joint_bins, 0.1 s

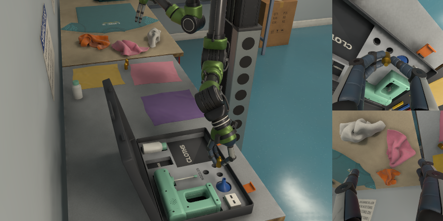R joints 48 -12 133 -38 -81 -120, 278 -548 244, 18 -29 -94, 36 91 -21, 126, tips 0 -75 146, 12 74 147, -12 74 147. L joints 68 1 98 -33 -77 -122, 188 641 86, 1 -1 -100, -57 82 -1, 10, tips 0 13 145, 12 -13 146, -12 -14 146. Torso joints 726. Base. Camera 563 1454 884, -18 -81 -56, -98 22 0

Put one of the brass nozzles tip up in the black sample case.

128 128 128 128 128 128 255 128 128 128 128 128 128 128 128 128 128 128 125 128 131 129 0 128 128 128 128 128 128 128 128 128 128 128 128 128
